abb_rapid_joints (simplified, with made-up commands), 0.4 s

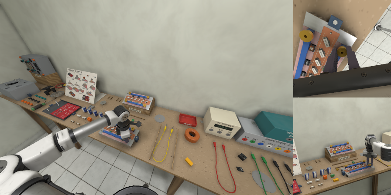R joints -65 92 95 128 91 85 24, 621 13 57, 0 0 -100, -100 -7 0, 22. Torso joints 604. Base. Camera 255 -22 631, 78 -21 -59, -25 -97 0
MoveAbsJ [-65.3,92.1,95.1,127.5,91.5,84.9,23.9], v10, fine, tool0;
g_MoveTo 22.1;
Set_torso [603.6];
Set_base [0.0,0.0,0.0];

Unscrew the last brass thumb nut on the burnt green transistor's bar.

MoveAbsJ [-65.5,91.3,95.0,127.5,92.0,85.4,-27.8], v10, fine, tool0;
g_MoveTo 0.1;
Set_torso [606.0];
Set_base [0.0,0.1,0.0];
